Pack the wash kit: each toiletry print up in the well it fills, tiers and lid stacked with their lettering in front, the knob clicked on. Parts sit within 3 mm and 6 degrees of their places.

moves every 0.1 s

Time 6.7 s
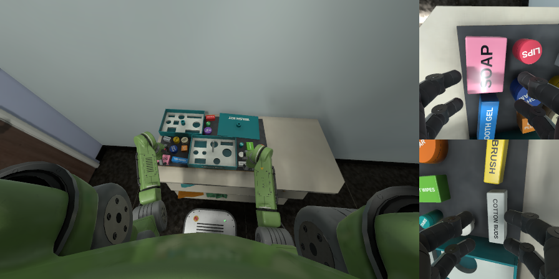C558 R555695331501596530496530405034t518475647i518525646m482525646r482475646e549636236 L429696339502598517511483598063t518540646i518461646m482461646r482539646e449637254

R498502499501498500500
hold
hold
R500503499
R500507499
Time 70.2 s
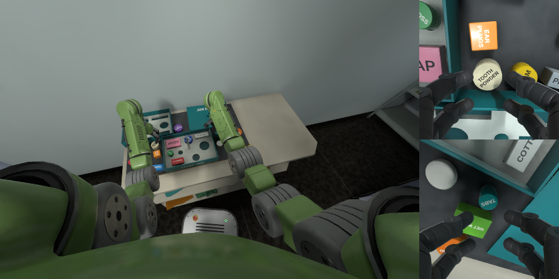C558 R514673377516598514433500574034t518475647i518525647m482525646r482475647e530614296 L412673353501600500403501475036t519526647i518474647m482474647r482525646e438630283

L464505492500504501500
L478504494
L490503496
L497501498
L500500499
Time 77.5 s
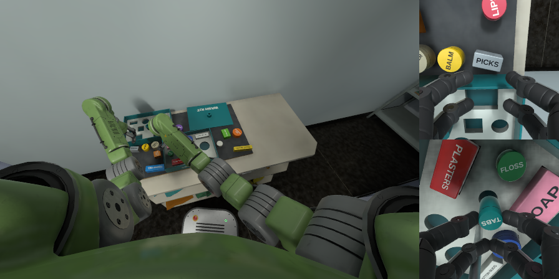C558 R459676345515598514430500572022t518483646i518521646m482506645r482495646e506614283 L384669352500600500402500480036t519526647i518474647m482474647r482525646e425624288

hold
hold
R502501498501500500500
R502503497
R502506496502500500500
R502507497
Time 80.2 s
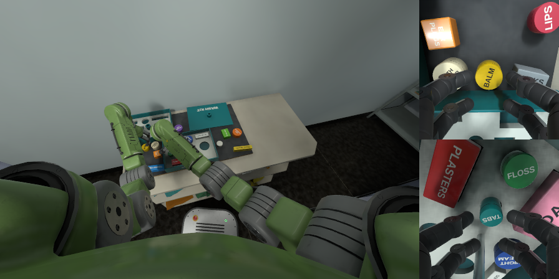C558 R459681344515597517430498572037t518475647i518528646m482521646r482480646e507617281 L401676351500600500402500479036t519526647i518474647m482474647r482525646e434631283

R500482500i500498500
R501474499i500497500
R502469499i500496500m500501500
R502465498
R501463499
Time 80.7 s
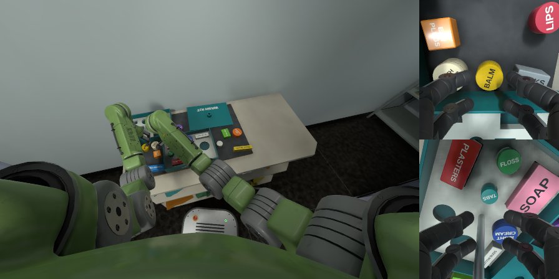C558 R459666344514597517430498571033t518476647i518524646m482524646r482476646e507614281 L401676351500600500402500479036t519526647i518474647m482474647r482525646e434631283

R501462499
R502463499
R506467502499497499500
R513474505498492499500t500497500i500503500m500504500r500497500
R523483511497486499500t500491500i500509500m500509500r500491500
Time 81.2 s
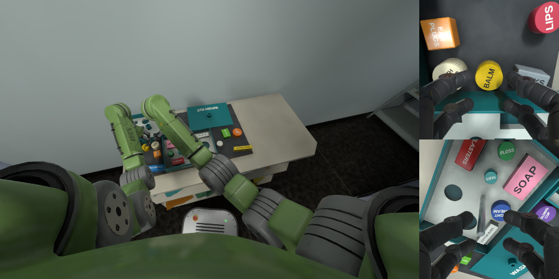C558 R463649346514598517425499566035t518474647i518525646m482525646r482475646e507607283 L402676351500600500402500479036t519526647i518474647m482474647r482525646e434631283

R534492517496481498500t500487500i500514500m500513500r500486500
R543500523494476497500m500511500
R548505526494472497500i500507500
R550508524494470498500
R551510518494469498500
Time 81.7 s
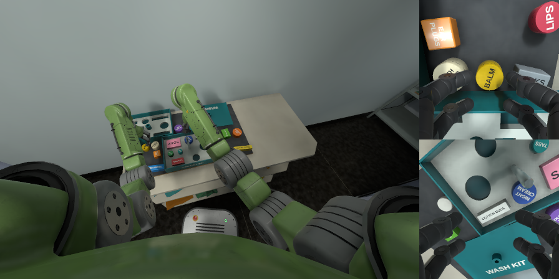C558 R485651358510599512403507524059t518463647i518537646m482537646r482462646e518607287 L401676351500600500402500479036t519526647i518474647m482474647r482525646e434631283

R551511510494467499500
R551512504494466499500
R551514499495466499500
R550515497495466499500
R548517501495466500500
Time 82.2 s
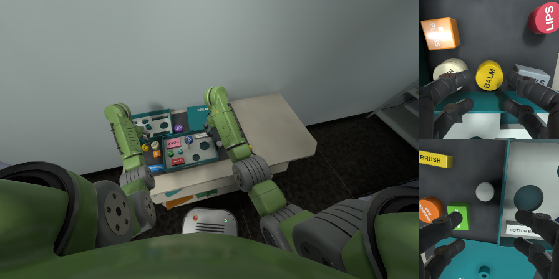C558 R511659360505600507408508463059t518462647i518538646m482538646r482462646e533611285 L401676351500600500402500479036t519526647i518474647m482474647r482525646e434631283

R547518509496466500500
R546520518496466500500
R545521525496466500500
R542520528497468500500
R539519527498470501500
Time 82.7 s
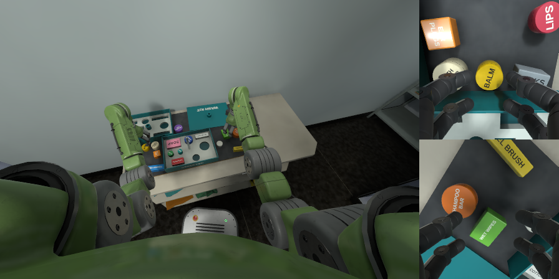C558 R534670371502600501445502416059t518462647i518538646m482538646r482462646e542609292 L401676351500600500402500479036t519526647i518474647m482474647r482525646e434631283

R533517522499474501500
R526514517500480501500
R516510510501487501500
R508506505501494500500
R503503501
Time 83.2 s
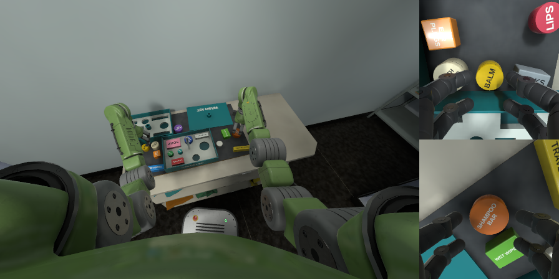C558 R543676378500600500469500405059t518462647i518538646m482538646r482462646e547606301 L401676351500600500402500479036t519526647i518474647m482474647r482525646e434631283

hold
R501499499500500500500
hold
hold
L501503499
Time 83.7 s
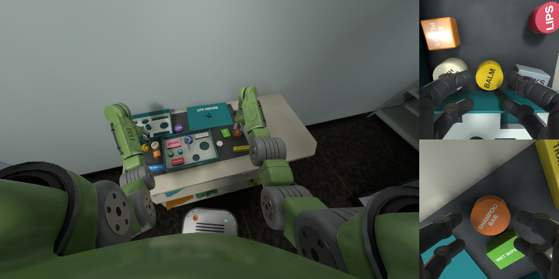C558 R544676379500600500469500405059t518462647i518538646m482538646r482462646e547606301 L401676351500600500402500479036t519526647i518474647m482474647r482525646e434631283

L500507498501501500500
L500512498
L500517498
L500517499
L501515499t500496500i500503500m500503500r500498500
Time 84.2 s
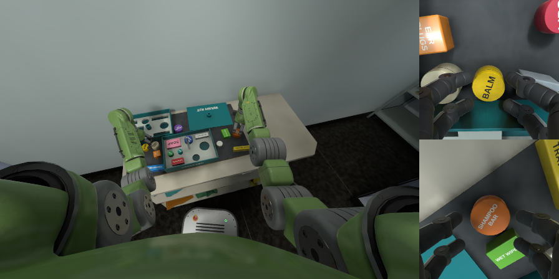C558 R544676379500600500469500405059t518462647i518538646m482538646r482462646e547606301 L401684351500600500402500480036t519526647i518474647m482474647r482525646e434633282

L501510499t500494500i500505500m500505500r500495500
L501505498t500494500i500505500m500505500
Re500491502 L501502498t500494500i500505500m500505500r500495500e500502500
Lt500494500i500505500m500505500r500495500
Lt500498500i500501500m500501500r500499500
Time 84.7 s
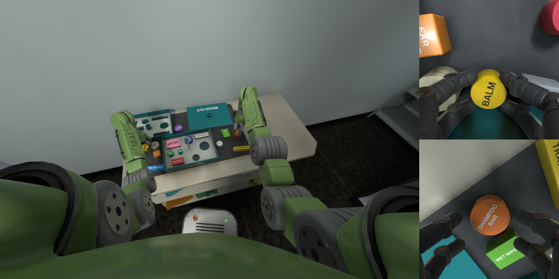C558 R544676379500600500469500405059t518462647i518538646m482538646r482462646e547604302 L401687350500600500402500480023t519519648i518479647m482479647r482520647e434634281

L500499499t500495498i500507498m500507498r500494498
Lt500491496i500514495m500514495r500488496
Lt500488495i500518493m500518493r500483494
L501495499r500485494
L501490499
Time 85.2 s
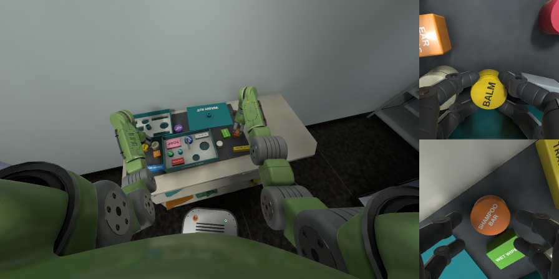C558 R544676379500600500469500405059t518462647i518538646m482538646r482462646e547604301 L401686350500600500402500480020t519517646i518481646m482481646r482518646e434634281

L501482499i500515494m500515494
L501475498
L503468495500501500500
L505465491500503500500
L510465483500506500500
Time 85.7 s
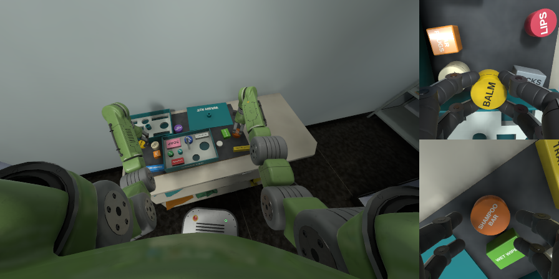C558 R544676379500600500469500405059t518462647i518538646m482538646r482462646e547604301 L402671348500600501402500482020t520517646i518481646m482481646r482518646e434631281

L516468476499508500500
L526475474499509500500
L535482476499509500500
L544491482499508500500
L551498490499506500500
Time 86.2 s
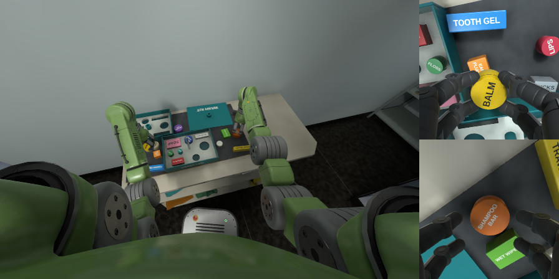C558 R544676379500600500469500405059t518462647i518538646m482538646r482462646e547604302 L419662338499600501400499497020t520517646i518481646m482481646r482518646e442628270

L556504496499504499500
R500500499 L557506498500504499500
L557506498500504499500
L558506498500503499500
L557507497
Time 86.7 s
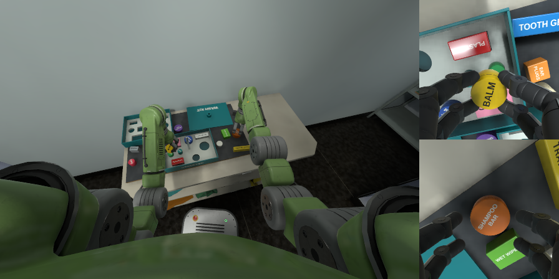C558 R544676379500600500469500405059t518462647i518538646m482538646r482462646e547604302 L449665337499600501400499503020t520517646i518481646m482481646r482518646e450630265

L556510495500499499500
L555513494500497499500
L552515494500495499500
L544517494500494499500
L535518494500494499500
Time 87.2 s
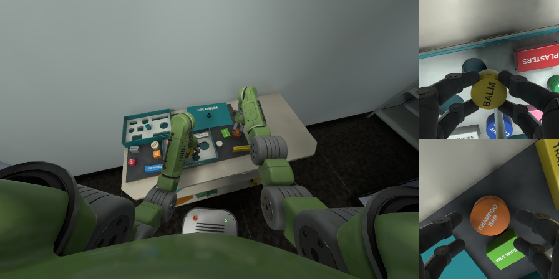C558 R543676379500600500469500405059t518462647i518538646m482538646r482462646e547604302 L474673334499600500400499496020t520517646i518481646m482481646r482518646e455637264

L522517495
L512514497500498499500
L504510499
L501506499t498489496i501515495m501514495r501486495
L500503499
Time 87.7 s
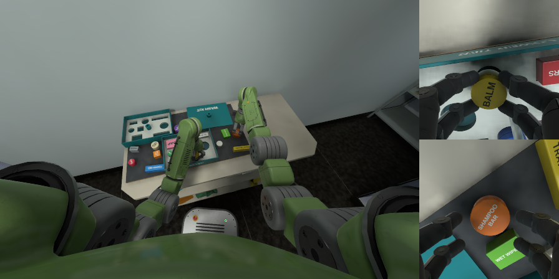C558 R544676379500600500469500405059t518462647i518538646m482538646r482462646e547604302 L479679334500600500400500493020t519517647i518481646m482481646r482518646e457641264

hold
hold
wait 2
L499499499t499489495i501515494m501515495r501486495
L498500499
hold
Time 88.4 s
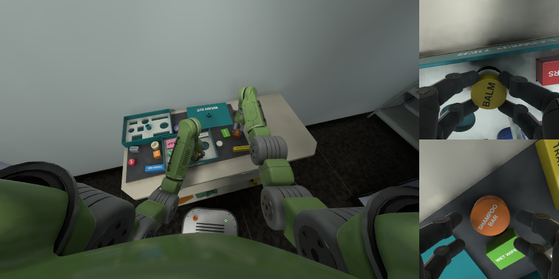C558 R544676379500600500469500405059t518462647i518538646m482538646r482462646e547604302 L479679334500600500400500493020t519517646i518481646m482481646r482518646e456641264

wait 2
L500500499
L500502499
L500505499501500500500t499489496i501515495m501515495r501486495
L500507500i501515495m501515495r501486495
L501507499i501515495m501515495r501486495
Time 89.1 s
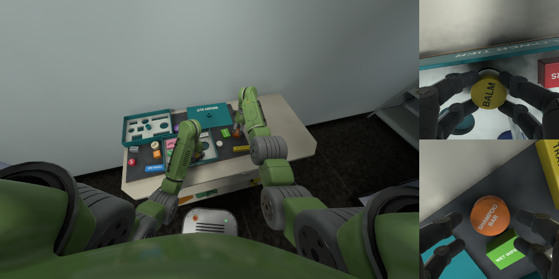C558 R544676379500600500469500405059t518462647i518538646m482538646r482462646e547604302 L479681334500600501400500493020t519517646i518481646m482481646r482518646e456642263

L501507499i501515495m501515495r501486495
L500506499i501515495m501515495r501486495
L500506499i501515495m501515495r501486495
L499505499i501515494m501515494r501486495
L499503499i501515494m501515494r501486495
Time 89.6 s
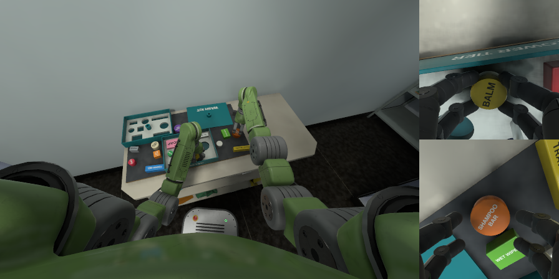C558 R544676379500600500469500405059t518462647i518538646m482538646r482462646e547604302 L479685334500600501400500493020t519517646i518481646m482481646r482518646e456643262

Li501515494m501515494r501486495
Li501515495m501515495r501486495
Li501515495m501515495r501486495
Li501515495m501515495r501486495
Lt499492497i501511496m501511496r501489496
R500503499 L500499499t500497499i500504499m500504499r500496499
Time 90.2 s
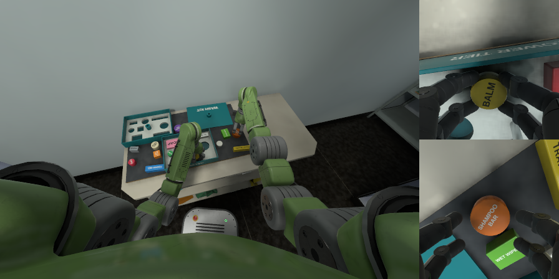C558 R544676379500600500469500405059t518462647i518538646m482538646r482462646e547604302 L479685334500600501400500493020t519517646i518481646m482481646r482518646e456643262

R500507498 Lt500501500i500499500m500499500r500501500
R499513498 L500498499t500501500i500499500m500499500r500501500
R499518498 Lt500502500i500499500m500498500r500502500
R499518498 L500497499t500502500i500498500m500498500r500502500
R500515498t500503500i500497500m500497500r500503500 L500494499t500506500i500496500m500496500r500505500
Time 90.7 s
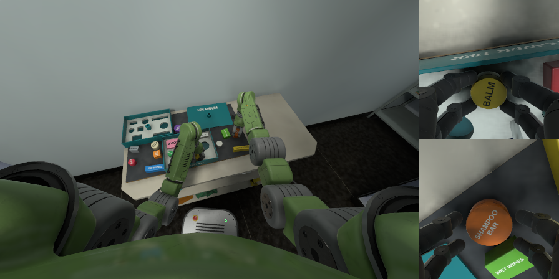C558 R543683378500600500469500405059t518462647i518538646m482538646r482462646e547607302 L479684334500600501400500493025t519520647i518479647m482478646r482521646e456642262

R500510499t500505500i500495500m500495500r500505500 L500488499t499506500i500495500m500495500r500505500
R500506499 L500482499t499504500i500497500m500497500
Rt500505500i500495500m500495500r500505500 L501474499m500499500r500501500
Rt500505500i500495500m500495500r500504500 L501468499
Rt500505500i500495500m500495500r500504500 L500464499
